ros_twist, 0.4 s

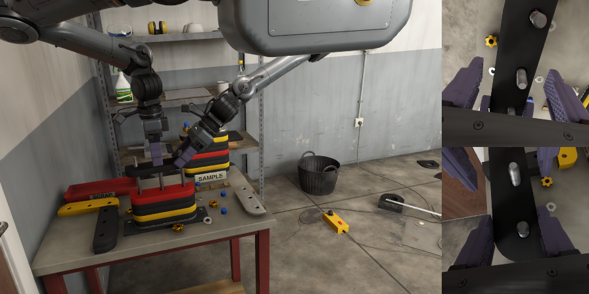R 295 248 214, 0 74 -67, 100 1 1, 53. L 294 312 234, 0 0 -100, 100 3 0, 76. Base. Camera -571 305 573, 91 -20 -36, -24 -97 -5

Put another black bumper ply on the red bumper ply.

right_twist: {linear: {x: -0.001, y: 0.003, z: -0.102}, angular: {x: -0.03, y: 0.01, z: 0.00}}
right_gripper: {position: 0.042}
left_twist: {linear: {x: -0.021, y: 0.165, z: 0.075}, angular: {x: 0.01, y: 0.02, z: 0.86}}
left_gripper: {position: 0.076}
cmd_vel: {linear: {x: 0.000, y: 0.000}, angular: {z: 0.000}}
